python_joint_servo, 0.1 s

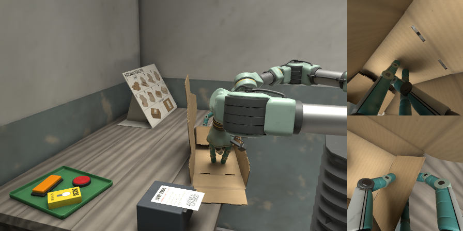R joints 91 37 -96 99 -132 74 -63, 622 -145 879, 47 18 -87, 34 -94 -1, 49, tips 0 -32 146, 28 16 147, -28 17 147. L joints 93 22 -101 93 -110 74 148, 543 13 844, 12 -27 -96, -11 95 -29, 31, tips 0 -33 130, 15 -14 156, -16 -8 156. Torso joints 284. Base. Camera 277 908 1286, 42 -86 -29, -90 -44 0
right.servo_j([1.592, 0.653, -1.676, 1.728, -2.309, 1.289, -1.092])
right.gripper.move(0.049)
right.move_thumb(0.000, -0.032, 0.146)
right.move_index(0.028, 0.016, 0.147)
right.move_middle(-0.028, 0.017, 0.147)
left.servo_j([1.617, 0.382, -1.759, 1.616, -1.921, 1.291, 2.576])
left.gripper.move(0.031)
left.move_thumb(0.000, -0.033, 0.130)
left.move_index(0.015, -0.014, 0.156)
left.move_middle(-0.016, -0.008, 0.156)
torso.move(0.284)
base.move(0.000, 0.000, 0.000)

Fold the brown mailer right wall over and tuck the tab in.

right.servo_j([1.588, 0.627, -1.673, 1.678, -2.300, 1.277, -1.110])
right.move_thumb(0.000, -0.031, 0.146)
right.move_index(0.029, 0.017, 0.147)
right.move_middle(-0.029, 0.016, 0.147)
left.servo_j([1.615, 0.380, -1.762, 1.615, -1.924, 1.290, 2.576])
left.gripper.move(0.030)
left.move_thumb(0.000, -0.033, 0.131)
left.move_index(0.016, -0.012, 0.156)
